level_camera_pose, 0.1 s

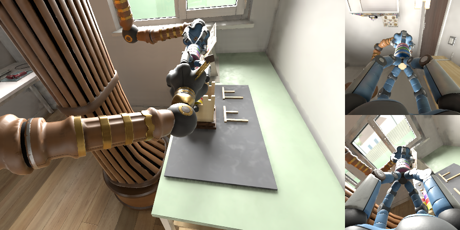R 38 267 564, 18 -2 98, 15 99 0, 21, tips 0 -19 179, 21 0 178, 0 22 179, -20 0 179. L 65 263 722, -17 2 -98, 70 71 -11, 16, tips 0 17 178, 17 0 179, 0 -18 178, -18 0 179. Base. Camera 602, -7 66 75, 99 11 0
R509567391518498598515599500021t500500500i500500500m500500500r500500500 L516566431483502402570571489016t500500500i500500500m500500500r500500500 B500500500

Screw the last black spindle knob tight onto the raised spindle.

R509567391518498598510599500006t500506497i492500496m500491496r507499497 L516566431482502402570571489001t499484490i477502486m502521487r523500486
